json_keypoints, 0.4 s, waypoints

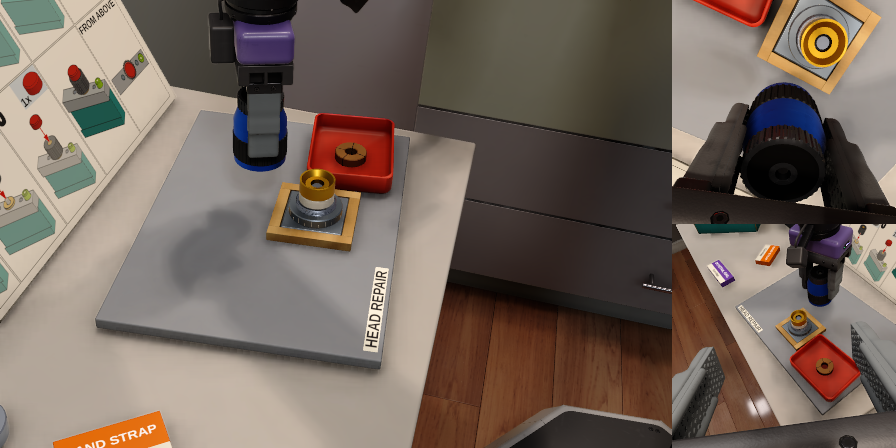R 381 -63 310, 43 76 -50, 87 -48 2, 94. L 570 130 119, 0 0 -100, -32 95 0, 51. Base. Camera 415 803 570, 8 -77 -64, -99 -16 6
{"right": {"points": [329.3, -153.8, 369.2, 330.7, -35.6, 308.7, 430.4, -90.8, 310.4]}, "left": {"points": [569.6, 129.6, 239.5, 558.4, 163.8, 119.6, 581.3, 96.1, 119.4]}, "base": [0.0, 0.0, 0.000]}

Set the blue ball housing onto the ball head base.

{"right": {"points": [329.0, -153.8, 369.5, 330.5, -35.6, 308.9, 430.2, -90.8, 310.7]}, "left": {"points": [530.5, 131.1, 240.5, 500.7, 138.9, 120.5, 560.3, 124.0, 120.5]}, "base": [-0.2, 0.0, 0.000]}
